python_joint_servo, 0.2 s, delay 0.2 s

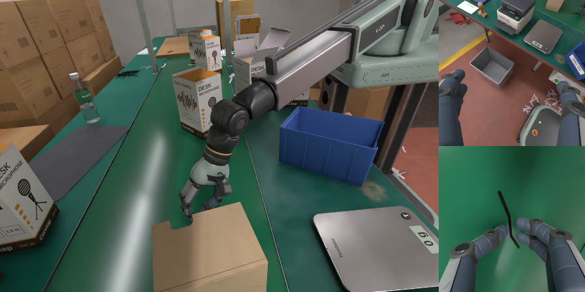R joints 55 79 252 -5 -55 13, 467 -807 768, 17 -38 -91, 37 -83 42, 11, tips 0 -14 145, 12 14 147, -12 14 147. L joints -6 104 9 33 -77 39, 549 -16 1042, 35 -58 -74, -84 -54 2, 126, tips 0 75 145, 12 -74 147, -12 -74 147. Torso joints 607. Camera 848 -739 1210, -83 0 -56, 5 100 -8
right.servo_j([0.966, 1.380, 0.252, -0.094, -0.953, 0.223])
right.gripper.move(0.011)
right.move_thumb(0.000, -0.014, 0.145)
right.move_index(0.012, 0.014, 0.147)
right.move_middle(-0.012, 0.014, 0.147)
left.servo_j([-0.108, 1.818, 0.009, 0.583, -1.350, 0.688])
left.gripper.move(0.126)
left.move_thumb(0.000, 0.075, 0.145)
left.move_index(0.012, -0.074, 0.147)
left.move_middle(-0.012, -0.074, 0.147)
torso.move(0.607)

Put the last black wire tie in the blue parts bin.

right.servo_j([0.967, 1.365, 0.256, -0.093, -0.937, 0.221])
right.gripper.move(0.000)
right.move_thumb(0.000, -0.006, 0.145)
right.move_index(0.012, 0.006, 0.147)
right.move_middle(-0.012, 0.004, 0.146)
left.servo_j([-0.109, 1.819, 0.009, 0.582, -1.350, 0.689])
